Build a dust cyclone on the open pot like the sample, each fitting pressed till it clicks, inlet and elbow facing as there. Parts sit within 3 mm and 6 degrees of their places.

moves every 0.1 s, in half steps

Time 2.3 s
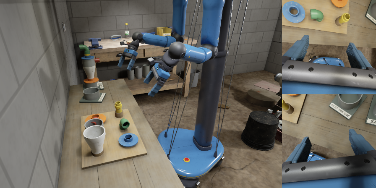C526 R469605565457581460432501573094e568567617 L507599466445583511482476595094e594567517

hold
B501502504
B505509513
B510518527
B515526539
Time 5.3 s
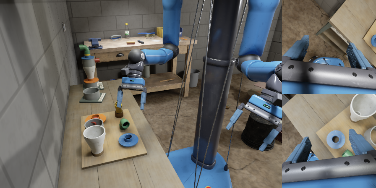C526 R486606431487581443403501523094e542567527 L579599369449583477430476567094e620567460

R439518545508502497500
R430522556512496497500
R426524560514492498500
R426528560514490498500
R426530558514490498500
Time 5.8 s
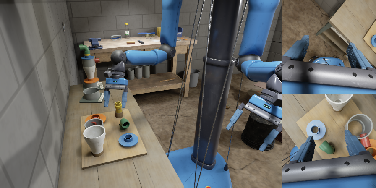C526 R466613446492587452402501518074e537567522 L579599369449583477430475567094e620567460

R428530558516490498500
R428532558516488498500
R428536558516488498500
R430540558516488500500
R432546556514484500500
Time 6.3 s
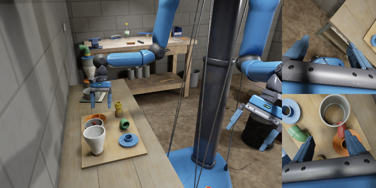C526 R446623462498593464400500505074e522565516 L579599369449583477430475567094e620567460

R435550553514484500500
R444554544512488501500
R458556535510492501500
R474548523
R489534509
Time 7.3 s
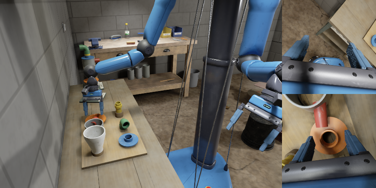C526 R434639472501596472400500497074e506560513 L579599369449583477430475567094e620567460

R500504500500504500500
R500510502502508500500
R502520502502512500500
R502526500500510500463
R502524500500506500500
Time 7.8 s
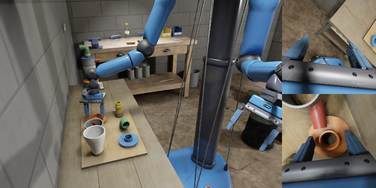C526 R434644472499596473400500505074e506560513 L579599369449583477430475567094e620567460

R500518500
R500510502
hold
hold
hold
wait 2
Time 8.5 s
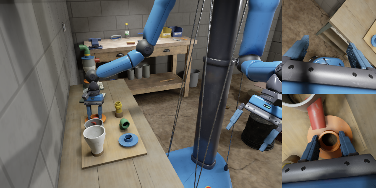C526 R434646472499596473400500505049e505559512 L579599369449583477430475567094e620567460

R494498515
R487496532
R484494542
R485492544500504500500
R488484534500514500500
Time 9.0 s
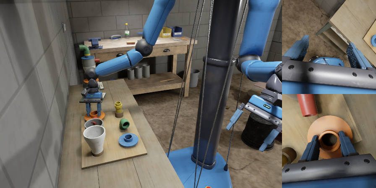C526 R432645479499596473400500506049e504559515 L579599369449583477430475567094e620567460

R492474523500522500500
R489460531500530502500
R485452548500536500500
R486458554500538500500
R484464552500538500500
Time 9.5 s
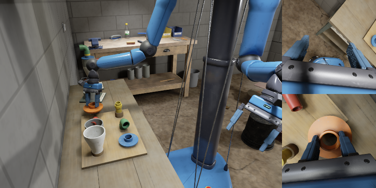C526 R428635491490596474406500535047e511562519 L579599369449583477430475567094e620567460

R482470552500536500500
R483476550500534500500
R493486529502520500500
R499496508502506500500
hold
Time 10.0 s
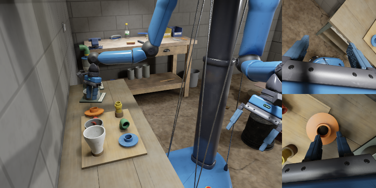C526 R425629501485596477417500556037e513563522 L579599369449583477430476567094e620567460

hold
R504508498494498499537
R506516495488494497500
R509524493483492496500
R511530493479490492500
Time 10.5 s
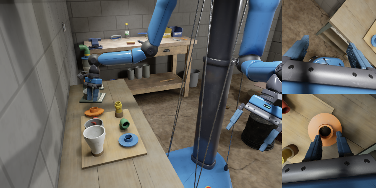C526 R426633500488594469415506553038e512562523 L579599369449583477430475567094e620567460

R511526493481490494500
R508516495486492498500
R504508498
hold
hold
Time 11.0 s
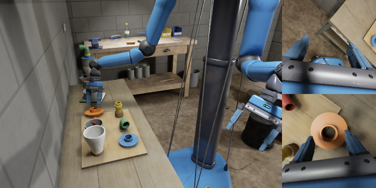C526 R427637499492591459413514547074e509561524 L579599369449583477430476567094e620567460

R501512492500500498500
R498526486498498498500
R496532484
R496530486500500500463
R499526488
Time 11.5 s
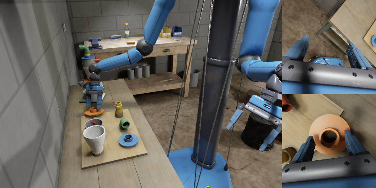C526 R427644496494591458413515546074e505560523 L579599369449583477430476567094e620567460

R499518490
R500510496
hold
hold
hold
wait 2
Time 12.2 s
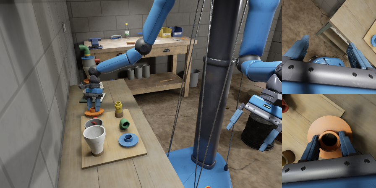C526 R427646494494591458413515546049e503559522 L579599369449583477430475567094e620567460

R500484500
R498468504500502500500
R494454519502512500500
R488444538506522501500
R485444548508528501500
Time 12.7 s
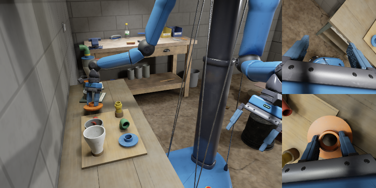C526 R425637499489592461417514554049e509561524 L579599369449583477430476567094e620567460

R482450554508532501500
R480458558510534499500
R480464558510534499500
R480470560510532499500
R481476564510532499500
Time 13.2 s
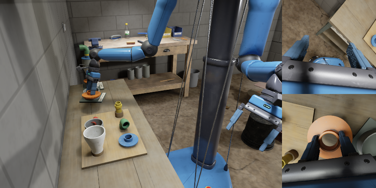C526 R420626515479594474439508578049e512562526 L579599369449583477430476567094e620567460

R481482566510534499500
R481488566510534497500
R481498566510532497500
R481506562508528497500
R485510550506520497500
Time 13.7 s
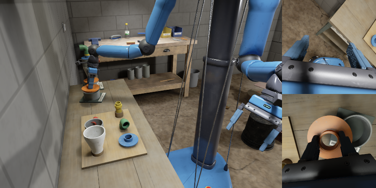C526 R415624533476597490466502594049e508561529 L579599369449583477430475567094e620567460

R490510533504510500500
R498506516
R500500504500502500500
hold
hold
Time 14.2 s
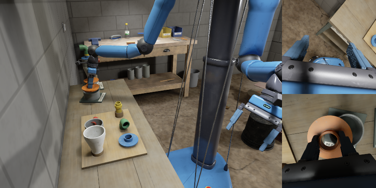C526 R413625538476597492471501596049e506560530 L579599369449583477430476567094e620567460

R496500515500502500500
R490504533500506500500
R485510550500510502500
R486518556500512502500
R488526541
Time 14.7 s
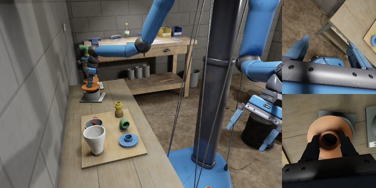C526 R411628548475597494477500597049e502558533 L579599369449583477430475567094e620567460

R494528521500504500500
R499526506
R500524500
R502522498
R502520500
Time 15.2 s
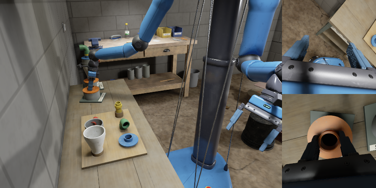C526 R410635550475597494479500598049e499556535 L579599369449583477430475567094e620567460

R500512500
hold
hold
hold
R500516500
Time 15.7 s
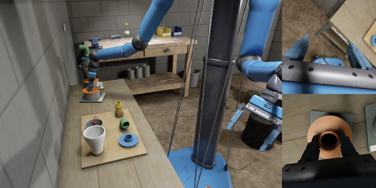C526 R410636550475597494479501598049e498556535 L579599369449583477430475567094e620567460

R500522500500500498500
R500528500
R500536500
R500540500502500496500
R498542500
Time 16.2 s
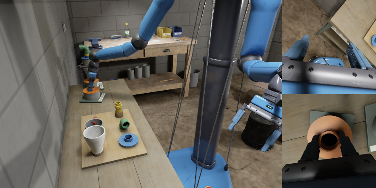C526 R410636550475597495479500598049e496555535 L580599368448582477430475567094e620566460

R498542498500500496500
hold
R500528500
R500514500500500498500
R500502498
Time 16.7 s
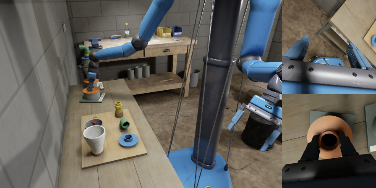C526 R410637550475597495479500598049e498556535 L579599369448583477430475567094e620567460

R502492498498500500500
R502490498
hold
hold
hold
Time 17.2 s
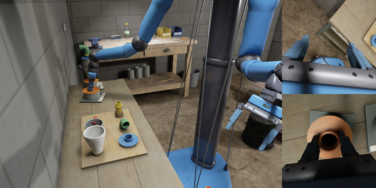C526 R410637550475597495479500598049e499557535 L579599369449583477430476567094e620567460

R500490498498502500525
hold
hold
hold
hold
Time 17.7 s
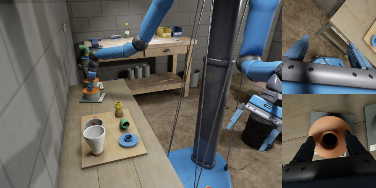C526 R410635550475597494479501598074e499556535 L579599369449583477430475567094e620567460

hold
R500500502
R500484502
R502466498
R505456487500496500500
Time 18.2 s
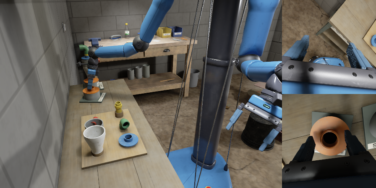C526 R410630550475597494479501598074e500557535 L579599369449583477430476567094e620567460

R509452473500494500520
R514456448500490500500
R522466423500486500500
R524472407500482502500
R525478401500480502500
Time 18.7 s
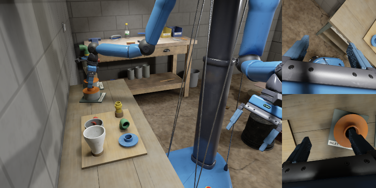C526 R415620531475596491466500594094e508561528 L579599369449583477430476567094e620567460

R527482400498480502500
R529484400498480502500
R529486398498478500500
R527488398498478500500
R527490398498478502500
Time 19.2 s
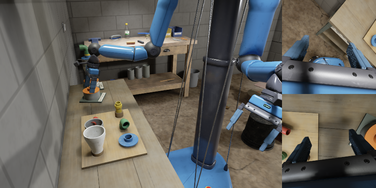C526 R423616503476596485448500586094e516564522 L579599369449583477430476567094e620567460

R527492398498478502500
R527492398498478502500
R529492398498478500500
R529494398496478500500
R527494398496478502500
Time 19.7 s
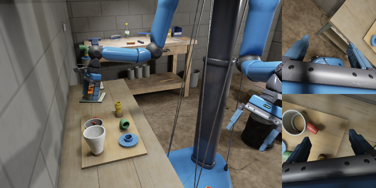C526 R431614474478595479431500573094e518564516 L579599369449583477430476567094e620567460

R527496398498478502500
R529496398498478500500
R529498398496478500500
R529498398496480500500
R527498396498482502500
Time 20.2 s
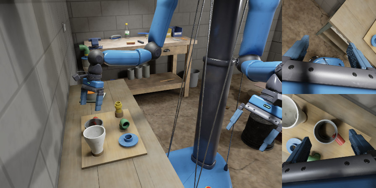C526 R439613445482595473418500557094e516562508 L579599369449583477430476567094e620567460

R527502398498482502500
R529504400498482500500
R529506400498482500500
R526510405498484500500
R525512415498486500500
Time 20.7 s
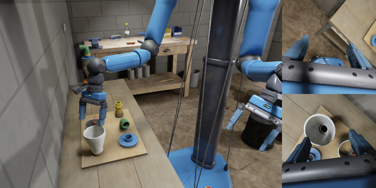C526 R447616418486594470410500543094e511557494 L579599369449583477430476567094e620567460

R518516440498490500500
R510516465498494500500
R504510485498496500500
hold
hold
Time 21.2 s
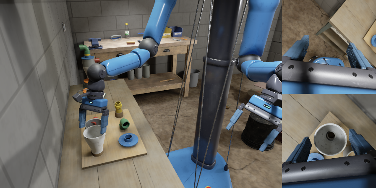C526 R449619411487594468408500539094e509554489 L579599369449583477430476567094e620567460

hold
R500512500
R498524498
R498532500500502500500
R500534500
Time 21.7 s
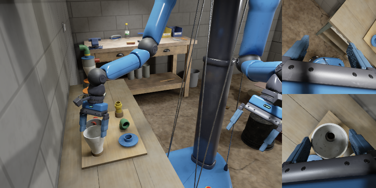C526 R449624411487594469408500540094e508553488 L579599369449583477430475567094e620567460

R500532500
R500526500
R502522502
R502518502
R500510500
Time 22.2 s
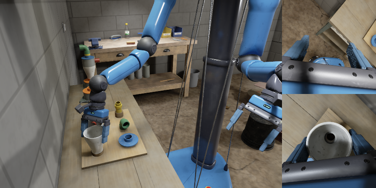C526 R449631411487594469408500540094e507552487 L579599369449583477430475567094e620567460

hold
hold
R500498500500500500485
hold
hold
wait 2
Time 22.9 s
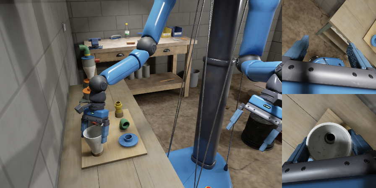C526 R449631411486594469408500540090e507552486 L579599369449583477430476567094e620567460

hold
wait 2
R500484500
R500464502
R500444504
R499434508
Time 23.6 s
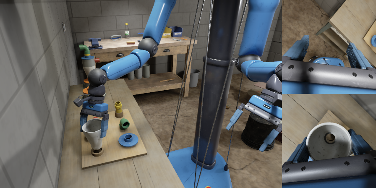C526 R449624411487594469408500540090e509554488 L579599369449583477430475567094e620567460

R496426519500502500500
R496424533500504500500
R491428549500508500500
R487436566502510500500
R482446578502512500500
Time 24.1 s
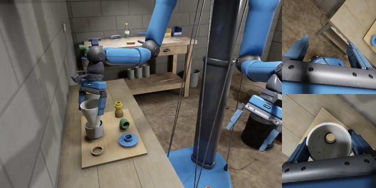C526 R446602424484594470411500545090e512558496 L579599369449583477430475567094e620567460

R480456591500516500500
R481468599500518500500
R479478603500518500500
R477486605500520500500
R477490607502522500500
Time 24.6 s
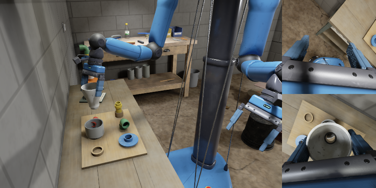C526 R441596449480594472419500559090e517562508 L579599369449583477430475567094e620567460

R477496607502524500500
R475500605500524500500
R475504607500524500500
R477506607502526500500
R475508605502526500500
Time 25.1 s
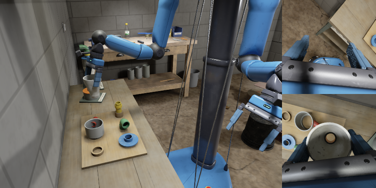C526 R434596481474594478437500577090e521565517 L579599369449583477430475567094e620567460

R475510605500526500500
R475512605500526502500
R473514606502526502500
R473514604502526500500
R473514602502526500500
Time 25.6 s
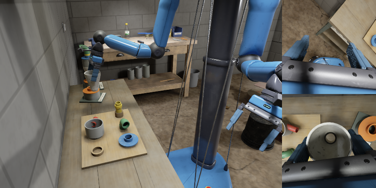C526 R426600511469594486458500591090e522565523 L579599369449583477430475567094e620567460

R471516604500526500500
R469516602500524500500
R468514596502522500500
R469512586502520500500
R473506565500516502500
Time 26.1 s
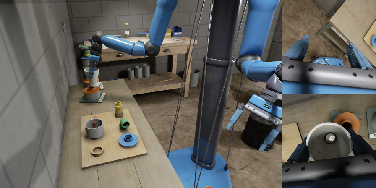C526 R419604535467594492477500597090e516564528 L579599369449583477430475567094e620567460

R480502540500510502500
R490500519502504500500
hold
hold
hold
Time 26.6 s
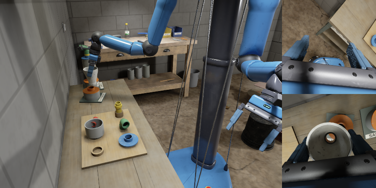C526 R416604540467594494481499598090e513563529 L579599369449583477430476567094e620567460

R490500515500504500500
R477504531500506500500
R468514542500508500500
R467522544500510502500
R479526530
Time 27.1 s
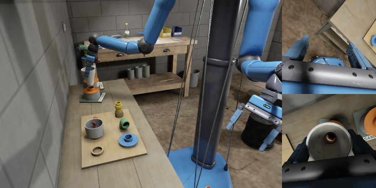C526 R409608549466594496488500599090e507560532 L579599369449583477430476567094e620567460

R491528513500502500500
R498526502
R502524500
R502524498
R502522500
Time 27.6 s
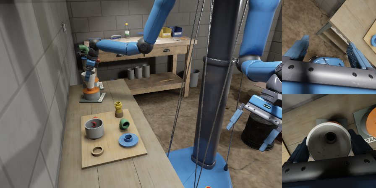C526 R408616550466594497488499599090e506560533 L579599369449583477430475567094e620567460

R500512500
hold
hold
hold
R500514500
R500522500
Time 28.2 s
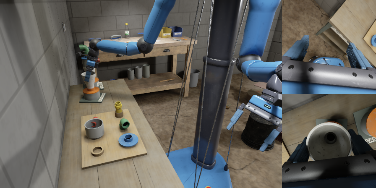C526 R408616550466594496488500599090e506560533 L579599369449583477430475567094e620567460

R498528500
R498536500
R498540500
R498544500
hold
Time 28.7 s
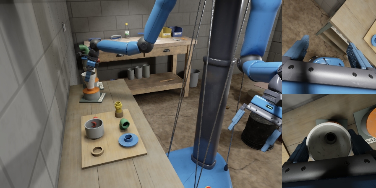C526 R408616550465594496488500599090e505559533 L580599368448582477430475567094e620566460

R498540500
R498530500
R500516498
R500504498
R500494498
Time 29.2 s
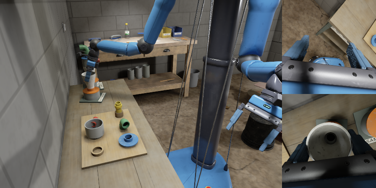C526 R408616550465594496488500599090e506560533 L579599369449583477430475567094e620567460

R500492500
hold
hold
R500492498500500500510
hold
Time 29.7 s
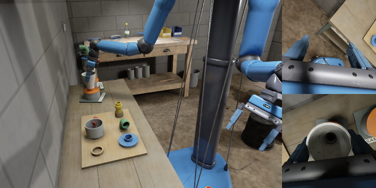C526 R408616550465594496488500599090e506560533 L579599369449583477430476567094e620567460

R500484498
R500466498
R504454500
R504450500
R503452492500498498500
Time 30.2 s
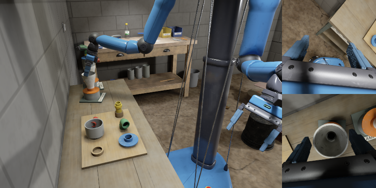C526 R408607550465594496488499599094e506560533 L579599369449583477430475567094e620567460

R506458477500494498500
R513464454500486498500
R520468427500478498500
R526474411500472498500
R528482406500466498500
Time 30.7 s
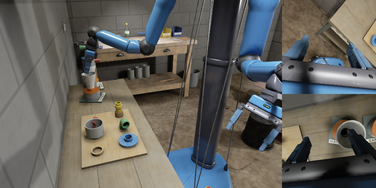C526 R413596532468594490469500595094e508561529 L579599369449583477430476567094e620567460

R526492409500464498500
R524500411500464498500
R525508413500466498500
R525512415500466498500
R525516417500464498500
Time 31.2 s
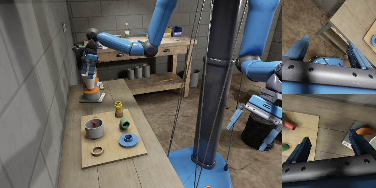C526 R421598508475595481439500579094e512563523 L579599369449583477430476567094e620567460

R525518417500464498500
R525520417500466500500
R525522419500466500500
R523526419502464498500
R523528419502464498500
